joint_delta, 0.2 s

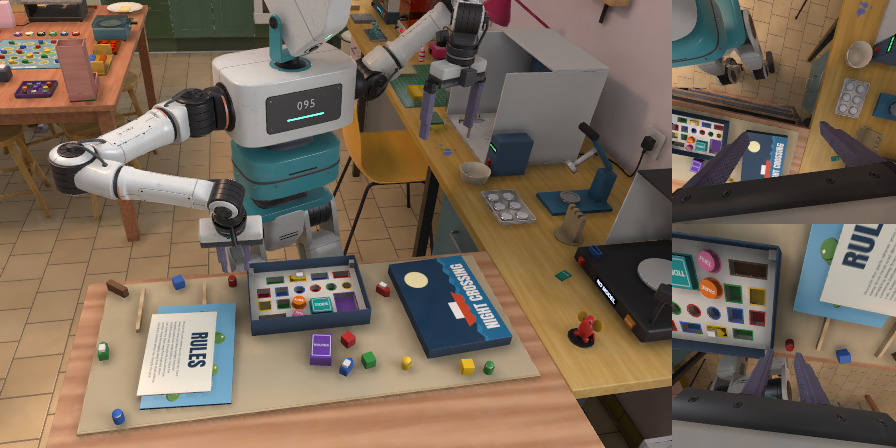R joints 91 69 -97 124 -75 89 76, 292 -257 84, -30 12 -95, -37 -93 0, 38. L joints -12 129 41 112 134 -95 42, 337 284 336, 0 0 -100, 0 100 0, 128. Torso joints 353. Base. Camera 1193 -567 931, -67 43 -61, 51 86 5

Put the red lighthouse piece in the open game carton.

R480522490506495489489500 L500500500500499500500500 B500500500
